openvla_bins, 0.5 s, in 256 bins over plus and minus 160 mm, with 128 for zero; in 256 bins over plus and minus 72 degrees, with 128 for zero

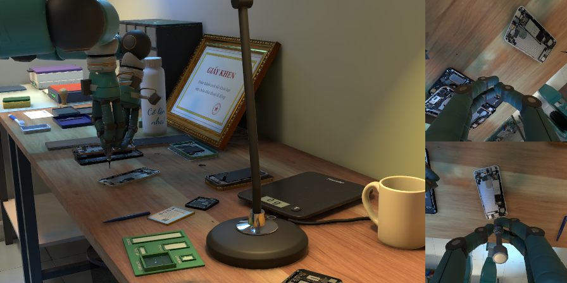R -220 -2 1227, 3 97 24, 58 18 -80, 4, tips 0 -11 144, 12 11 146, -12 11 146. L -221 3 1385, -17 98 0, -34 -6 -94, 0, tips 0 5 145, 12 -3 147, -12 -5 146. Base. Camera 391, -2 -97 -25

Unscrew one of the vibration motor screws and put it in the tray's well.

128 142 135 128 128 128 0 128 128 128 128 128 128 128 128 128 128 128 128 128 128 128 0 128 128 128 128 128 128 128 128 128 128 128 128
